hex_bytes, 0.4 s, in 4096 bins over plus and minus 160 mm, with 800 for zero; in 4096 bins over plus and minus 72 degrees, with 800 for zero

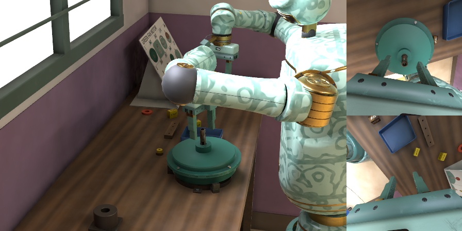R 165 610 1878, -1 100 0, -87 -1 49, 46. L 92 656 1532, 7 100 6, 67 -9 74, 70. Base. Camera 801, 0 37 93, 100 -1 0

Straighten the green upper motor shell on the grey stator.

8008008008008008009407FA8079F98008008005E0800800800
